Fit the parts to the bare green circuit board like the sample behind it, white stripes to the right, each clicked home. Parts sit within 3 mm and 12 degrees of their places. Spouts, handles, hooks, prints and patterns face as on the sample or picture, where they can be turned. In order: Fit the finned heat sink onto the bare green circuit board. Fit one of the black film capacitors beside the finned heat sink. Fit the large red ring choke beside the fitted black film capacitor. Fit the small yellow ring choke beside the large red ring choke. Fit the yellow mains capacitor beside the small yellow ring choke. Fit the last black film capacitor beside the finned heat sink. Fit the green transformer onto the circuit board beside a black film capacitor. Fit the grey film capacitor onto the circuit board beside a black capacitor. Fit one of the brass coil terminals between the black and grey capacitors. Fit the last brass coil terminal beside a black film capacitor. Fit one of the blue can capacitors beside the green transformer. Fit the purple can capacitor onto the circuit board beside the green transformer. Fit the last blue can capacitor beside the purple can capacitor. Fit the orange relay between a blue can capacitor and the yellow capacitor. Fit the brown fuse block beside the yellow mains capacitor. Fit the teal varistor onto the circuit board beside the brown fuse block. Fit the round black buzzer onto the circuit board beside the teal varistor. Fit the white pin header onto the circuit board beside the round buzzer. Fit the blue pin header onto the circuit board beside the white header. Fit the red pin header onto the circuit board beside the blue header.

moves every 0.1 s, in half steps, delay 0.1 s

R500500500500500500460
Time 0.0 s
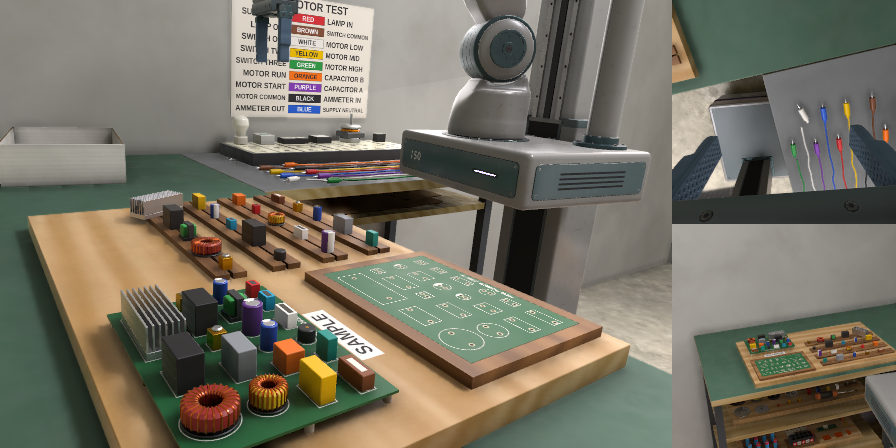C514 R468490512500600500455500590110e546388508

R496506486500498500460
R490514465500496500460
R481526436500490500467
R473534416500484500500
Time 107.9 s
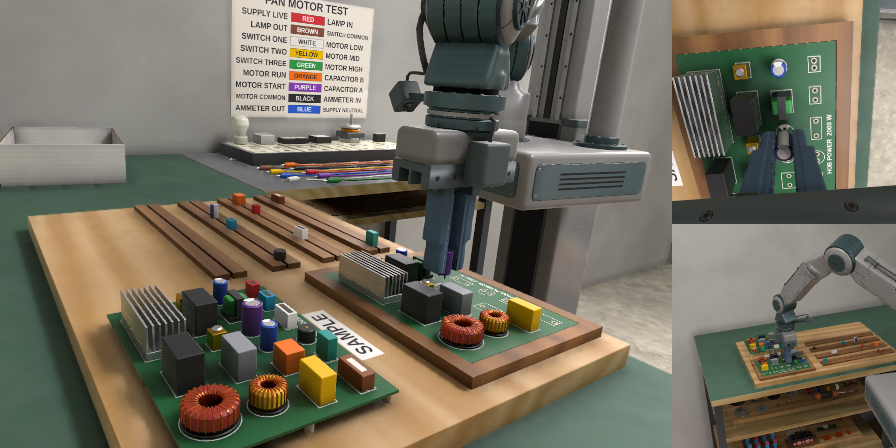C514 R529540368499600500583501556014e565427428

R500516500
R500510500
R500506500
hold
hold
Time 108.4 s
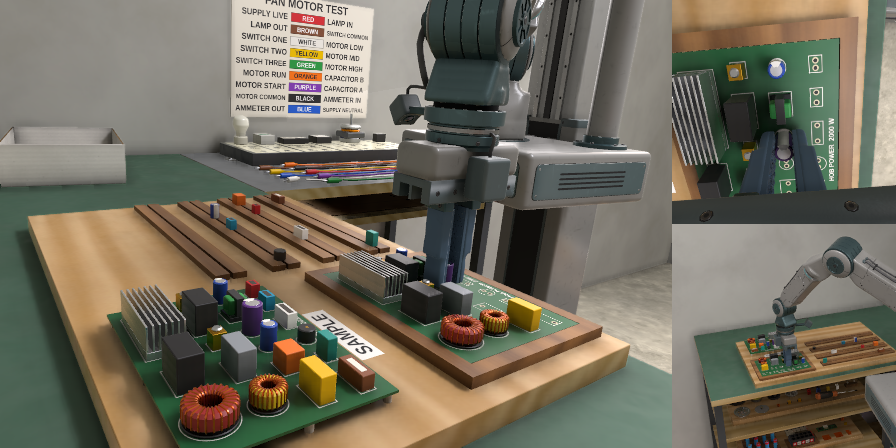C514 R529542368499600500583501556014e564428428

R500514500
R500524500
R500532500
R500540500
R500542500
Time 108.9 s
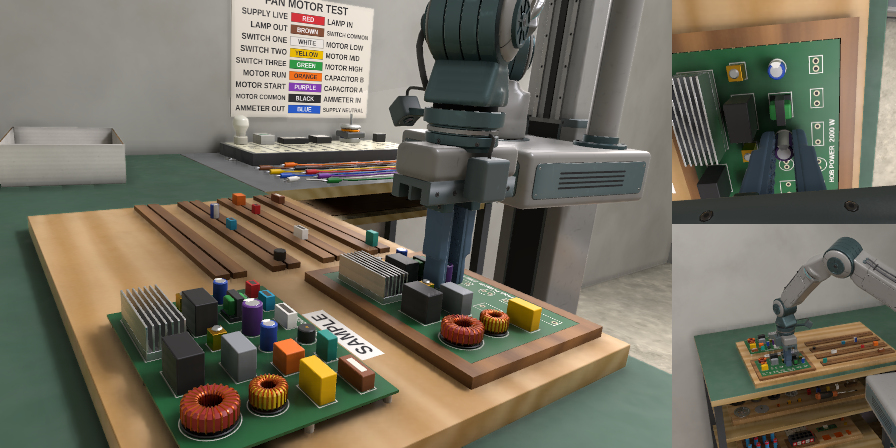C514 R529542368499600499583501556014e564429427

hold
hold
R500522500
R500504500503500499510
R500500500503500499509
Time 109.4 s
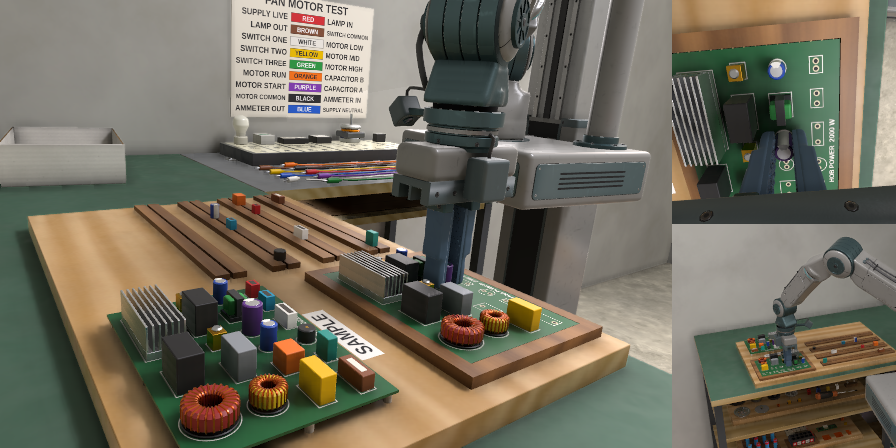C514 R529542368500600500583500556022e564429428

R500500500500500500500
hold
hold
hold
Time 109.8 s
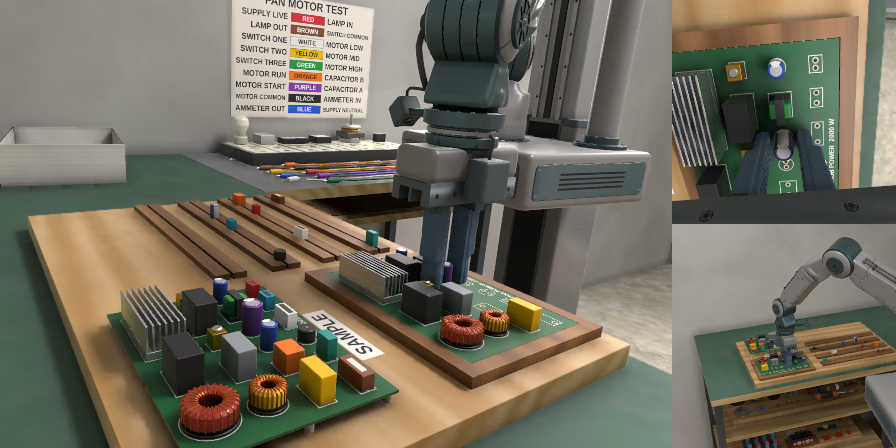C514 R529542368500600500583500556023e564429427

R499478502
R499456502
R496446503
R492454507
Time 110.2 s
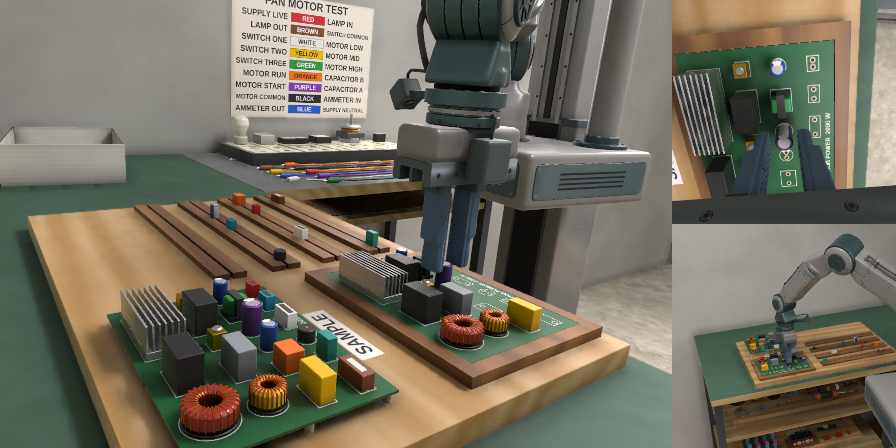C514 R528535368500600500583500556023e565425430

R471468523
R449480542
R428490559
R418496564
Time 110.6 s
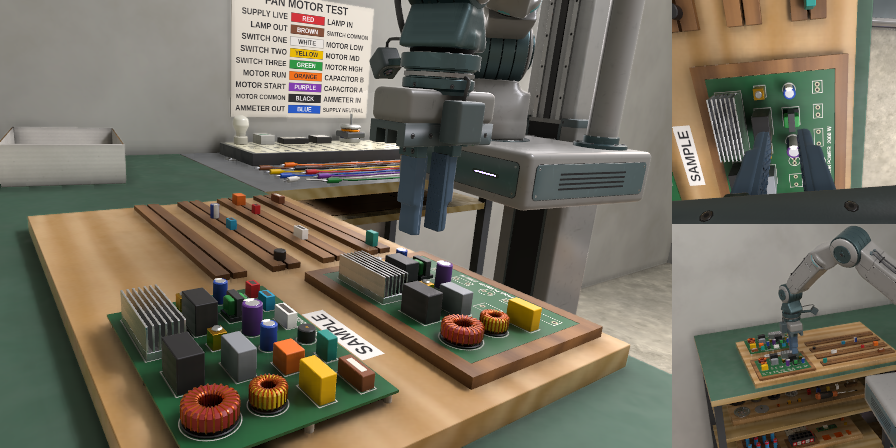C514 R519530375500600500583500556023e560420434

R415498567
R414500569
R415500570
R415500570
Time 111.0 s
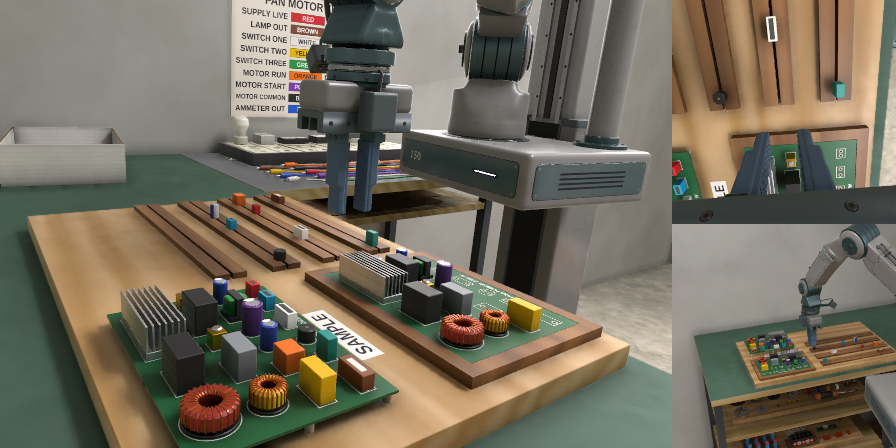C514 R501530389500600500583500556023e550417440

R415500570
R415500570
R414500569
R415500567
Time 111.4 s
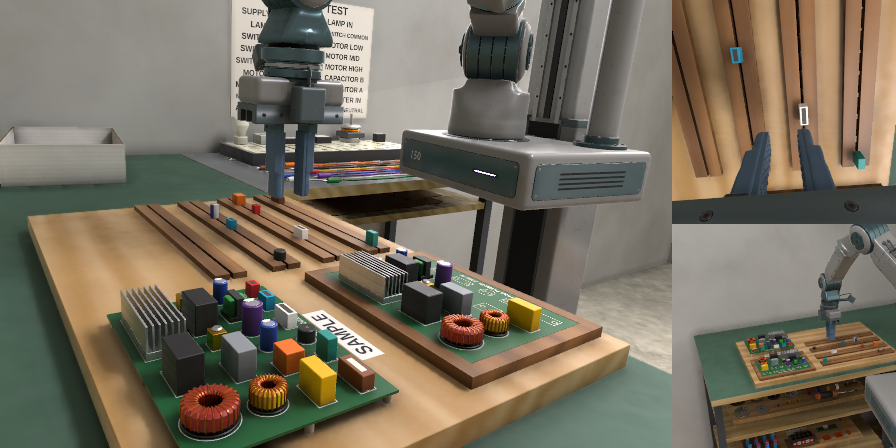C514 R484530404500600500583500556023e540416445

R417502566500502500500
R421504564
R432510556
R443514544
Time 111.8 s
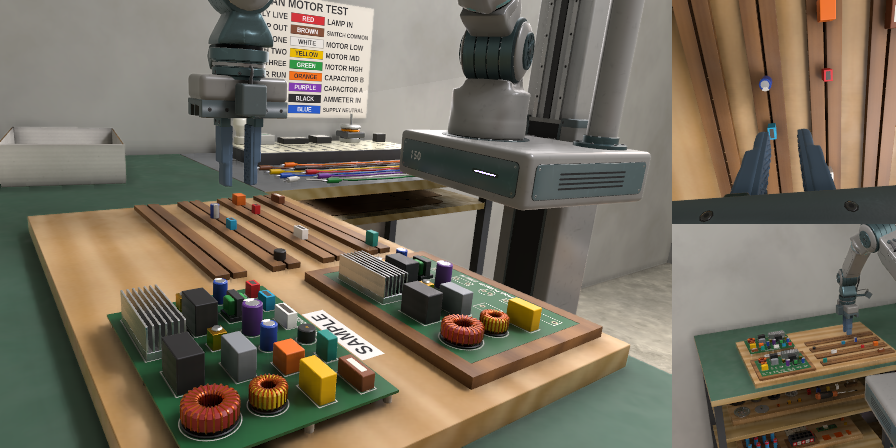C514 R467531417500600500583500556023e529418450

R464520528
R480524516
R494516506
R499506502
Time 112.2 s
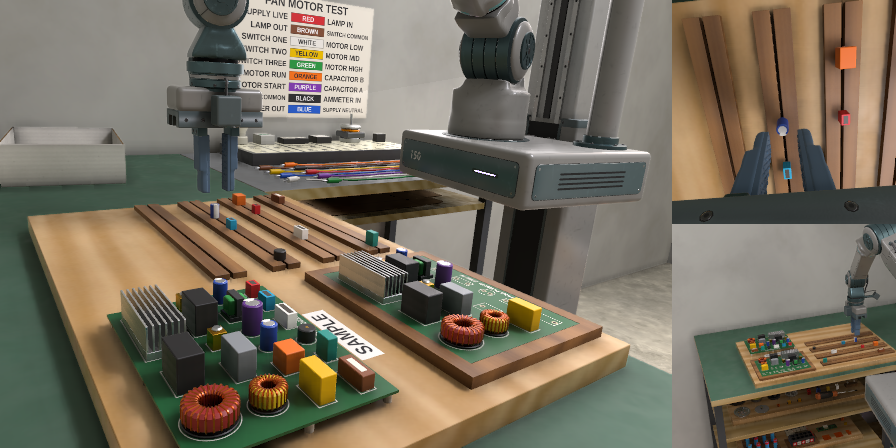C514 R462535421500600500583500556023e525421451

hold
hold
R498518499500498500500
R498536499
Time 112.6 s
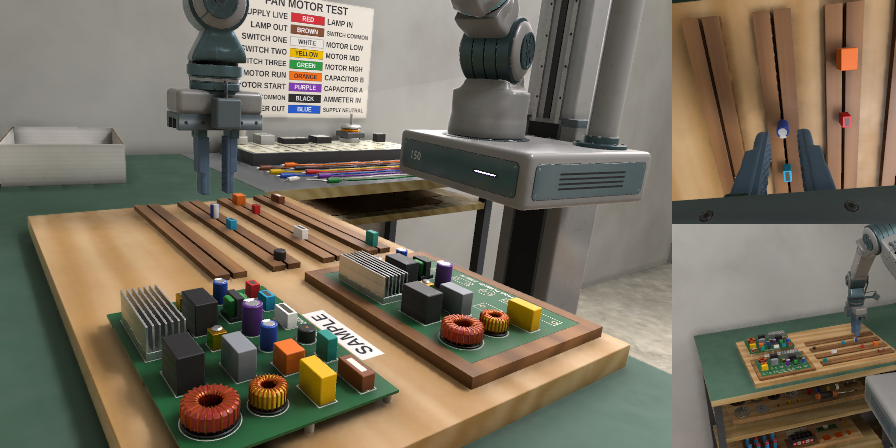C514 R462536421500600500583500556023e524422450

R498542499
R498532499
R500518500
hold
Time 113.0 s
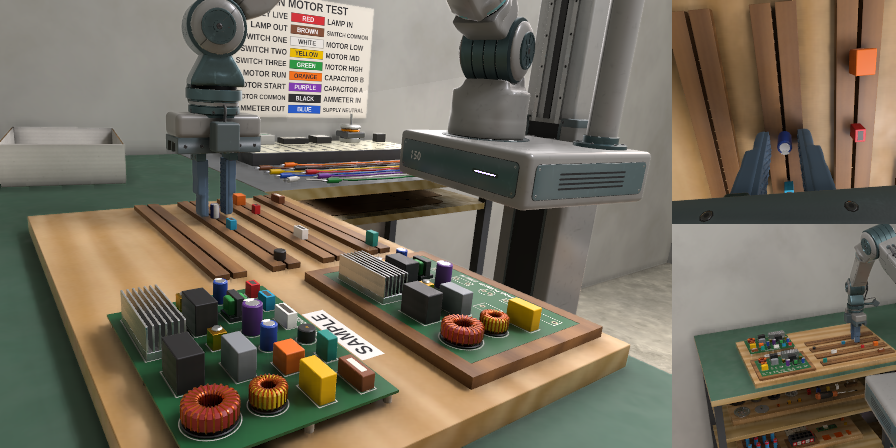C514 R462543421500600500583500556023e522426449

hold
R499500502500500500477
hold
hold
